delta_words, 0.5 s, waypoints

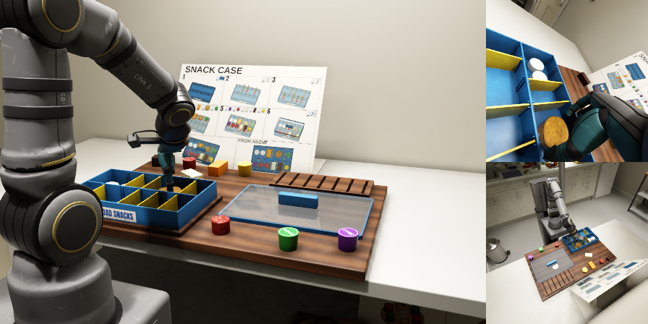R -165 343 917, 0 100 -1, -24 1 97, 40, tips 13 3 105, 12 75 106, 6 37 60. Base. Camera 406, -1 31 95, 100 2 0

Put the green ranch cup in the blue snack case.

R right 72 up 43 near 64 cw 11 close 5t500504500i500496500m500499502
